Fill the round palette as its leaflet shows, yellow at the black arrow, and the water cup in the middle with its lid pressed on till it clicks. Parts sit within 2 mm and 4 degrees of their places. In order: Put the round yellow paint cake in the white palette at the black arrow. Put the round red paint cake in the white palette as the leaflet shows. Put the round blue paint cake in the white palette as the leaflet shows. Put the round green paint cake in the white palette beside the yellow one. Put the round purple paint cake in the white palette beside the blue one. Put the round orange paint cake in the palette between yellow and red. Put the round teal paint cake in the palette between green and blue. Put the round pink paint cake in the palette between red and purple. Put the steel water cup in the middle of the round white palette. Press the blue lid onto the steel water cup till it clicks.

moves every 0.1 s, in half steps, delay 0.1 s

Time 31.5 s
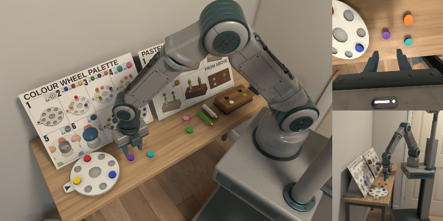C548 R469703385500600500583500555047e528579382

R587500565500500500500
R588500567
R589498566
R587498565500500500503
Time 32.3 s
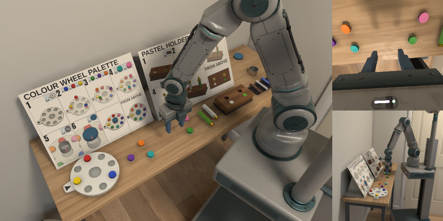C548 R507703414499600500583500556044e547567399

R561530546499500498500
R541536530
R522534515
R509526507
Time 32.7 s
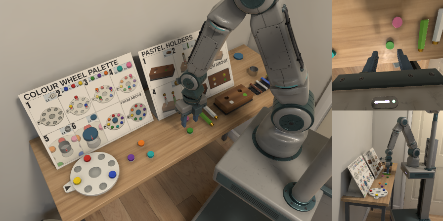C548 R519710422500600500583500556044e545569407

R503518503
R501512502
R500506500
hold
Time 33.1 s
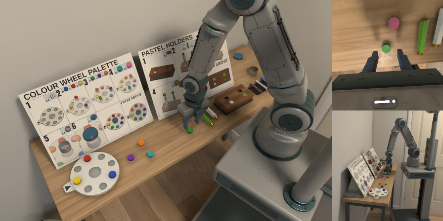C548 R520713423500600500583500556044e543571409

hold
R497516499
R497532497
R497536497
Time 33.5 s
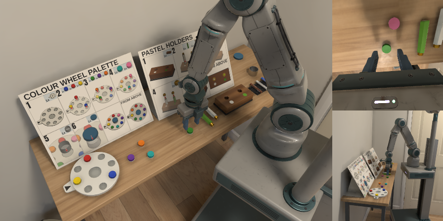C548 R520715422500600500583500556044e540573410

R497526499
R500516500
R500512500
hold
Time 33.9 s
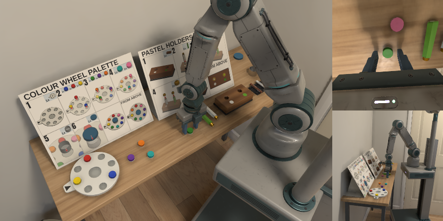C548 R519721422500600500583500556044e536576412

hold
hold
R502500499500500500460
R502500499500500500460
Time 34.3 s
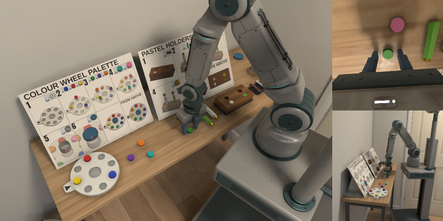C548 R519721422500600500583500556042e536577412

R500500500500500500473
hold
R500494500
R500480500
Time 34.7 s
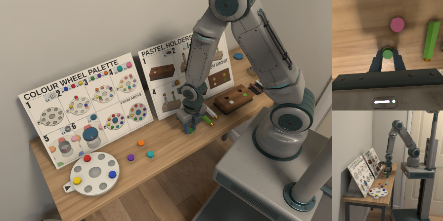C548 R519721422500600500583500556024e536576412

R500466500
R500454500
R500454500
R500460500
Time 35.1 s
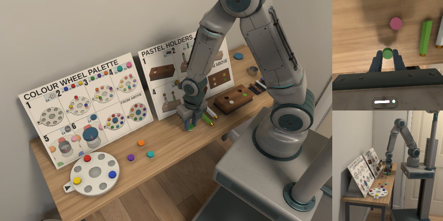C548 R519712422500600500583500556024e543570408

R500474500
hold
R500498500
hold
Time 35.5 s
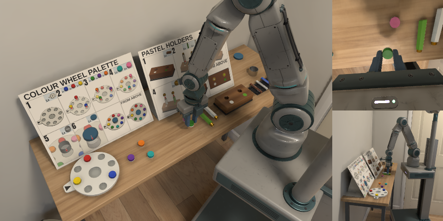C548 R519709422500600500583500556024e546568406

hold
R488478492
R472460480
R448462459
R426482445
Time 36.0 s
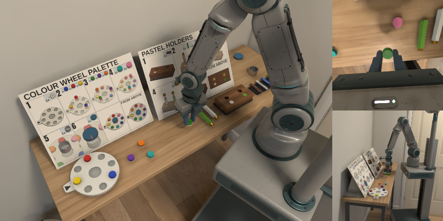C548 R515704419500600500583500556024e549566400

R411494436
R411498434
R412500433
R411502434
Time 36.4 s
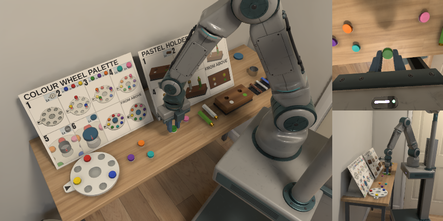C548 R497702406501600500583499556024e541570392

R411502434
R411500434
R411500434
R411500434
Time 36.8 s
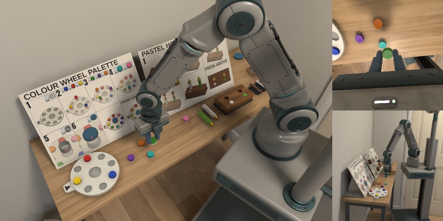C548 R479702393500600500583499556024e532576385

R411500434
R411500434
R411500434
R412500433
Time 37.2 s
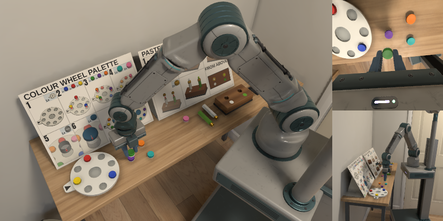C548 R462702381500600500583499556024e525582379

R412500433
R411504436
R412512438
R417522440
